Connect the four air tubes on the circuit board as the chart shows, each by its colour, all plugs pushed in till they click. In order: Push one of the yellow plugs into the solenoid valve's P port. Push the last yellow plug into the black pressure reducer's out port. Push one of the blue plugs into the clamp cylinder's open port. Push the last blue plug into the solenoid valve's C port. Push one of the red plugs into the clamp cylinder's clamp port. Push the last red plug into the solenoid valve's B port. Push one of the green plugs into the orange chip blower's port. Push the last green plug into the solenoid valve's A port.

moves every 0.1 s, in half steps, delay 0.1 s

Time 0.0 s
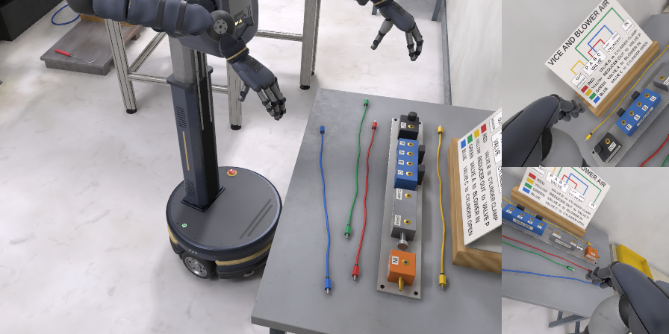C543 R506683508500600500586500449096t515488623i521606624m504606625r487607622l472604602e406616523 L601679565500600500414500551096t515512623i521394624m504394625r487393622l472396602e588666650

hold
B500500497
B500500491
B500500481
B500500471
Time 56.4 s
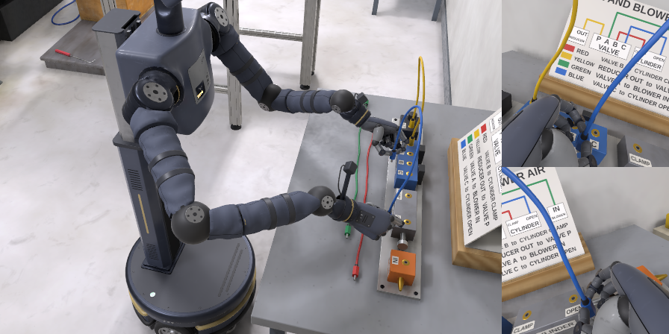C543 R588739462557560556572497430003t518534606i519559607m506545562r490543556l478542550e467705428 L603739519522561424403503474003t517466606i520442608m506455562r490456555l478458551e515743602

hold
hold
hold
R510498504 L506498494e510492500
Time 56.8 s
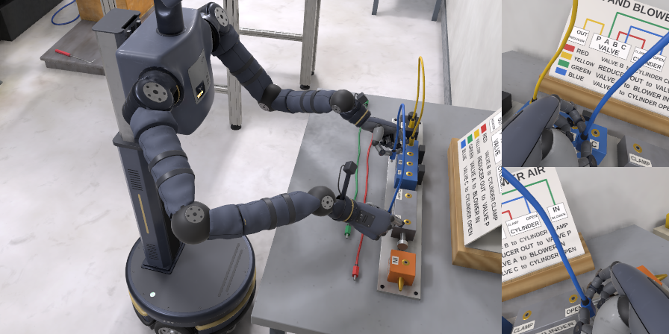C543 R588739462557560556572497430003t518534606i519559607m506545562r490543556l478542550e467705428 L603739519522561424403503474003t517466606i520442608m506455563r490456555l478458551e515743602

R520498507 L513496487502500502500e522482499
R537496510 L529496477504500504500e542466496
R551496514 L540496468504500504500e556450493
R561496515 L546496464504500504500t501491496i501510494r500500501e558442489
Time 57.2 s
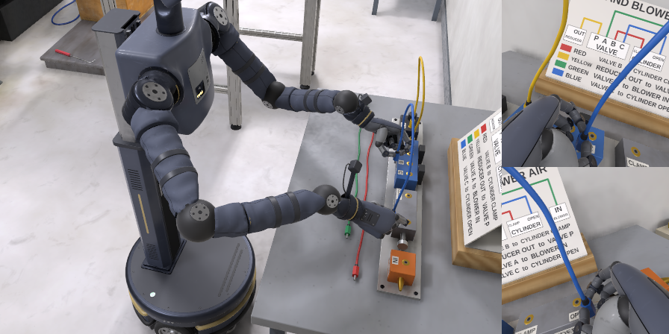C543 R594739464557560556572497430003t518534606i519559607m506545562r490543556l478542550e474705431 L607738515521562425403502474003t517466606i520442608m506455563r490456555l478458551e523736601

R557500515t501508496i501492495 L542498466t501489495i501512492e545450480
R537506510 L527506479t502487494i502514491
R514514505t500507497i501493496 L510514492t502486493i503515490
R502514502 L500514498i503514491
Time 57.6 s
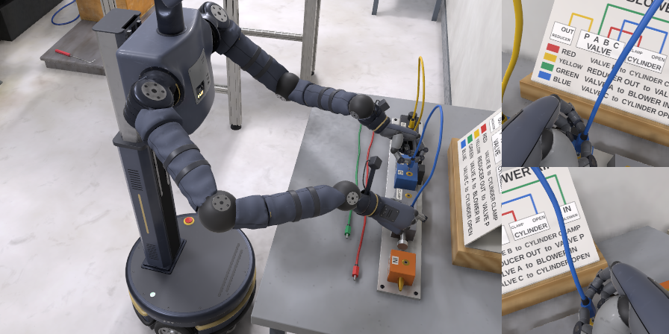C543 R604740466556561556572497431003t518534606i518559607m506545562r490543556l478542550e481705436 L615740510520564426403501474003t518466606i518442608m506455563r490456556l478458551e529730598

R500508500 Lt501491496i502510494m500500499r500500499
L500504500t501492497i502509495
hold
hold
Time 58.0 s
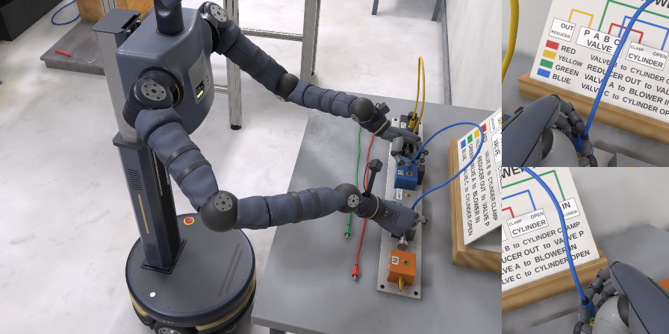C543 R604741466557560556572497430003t518534606i518559607m506545562r490543556l478542550e481706437 L615741509521564426403501474003t518467606i518442608m506455562r490457556l478458551e528730597

hold
hold
hold
hold
